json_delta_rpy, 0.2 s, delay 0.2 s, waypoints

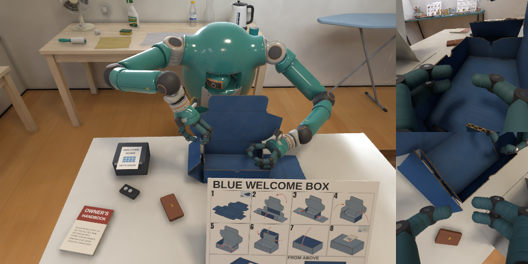R 571 -125 169, 10 41 -91, 52 75 40, 26, tips 0 -22 129, 12 21 131, -12 21 130. L 566 70 72, 37 -91 -19, -92 -35 -16, 26, tips 0 22 129, 12 -21 130, -12 -22 130. Base. Camera 1193 -158 734, -77 3 -64, 3 100 1

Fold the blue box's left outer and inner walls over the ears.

{"right": {"position": {"x": 0.6, "y": 0.2, "z": -0.5}, "rotation": {"roll": 0.2, "pitch": 0.1, "yaw": -0.2}, "thumb": {"thumb_x": 0.0, "thumb_y": -0.7, "thumb_z": -0.4}, "index": {"index_x": 0.0, "index_y": 0.3, "index_z": 0.1}, "middle": {"middle_x": 0.0, "middle_y": 0.5, "middle_z": 0.6}}, "left": {"position": {"x": -0.8, "y": -2.8, "z": -5.8}, "rotation": {"roll": -1.1, "pitch": -0.1, "yaw": -0.5}, "grip": 0.30, "thumb": {"thumb_x": 0.0, "thumb_y": 7.0, "thumb_z": 0.2}, "index": {"index_x": 0.0, "index_y": -5.2, "index_z": 1.0}, "middle": {"middle_x": 0.0, "middle_y": -5.0, "middle_z": 0.0}}, "base": {"forward": 0.1, "left": 0.0, "turn_left": 0.0}}
